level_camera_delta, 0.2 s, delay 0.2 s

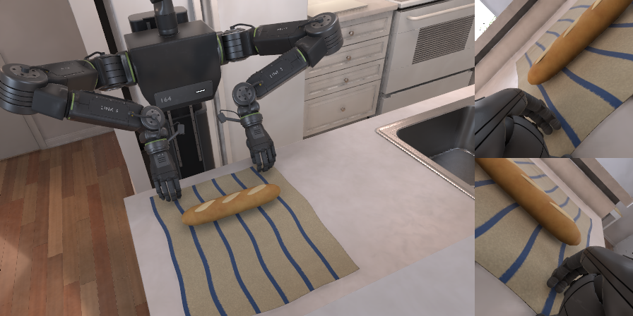R -223 630 704, 2 100 -3, 35 -3 -93, 33, tips 12 17 104, 17 61 105, 4 64 105, -10 63 102, -23 64 91. L 6 630 795, 1 100 -4, -35 4 94, 32, tips 13 -18 104, 18 -61 105, 4 -64 105, -10 -63 102, -23 -65 92. Base. Camera 643, -5 60 80, 100 8 0

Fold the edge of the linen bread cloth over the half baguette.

R503502492499500500478t501516497i500492499m500493499r500492500l500493500 L503502493499500500479t501485497i500508499m500506500r500507500l500507500 B500500500
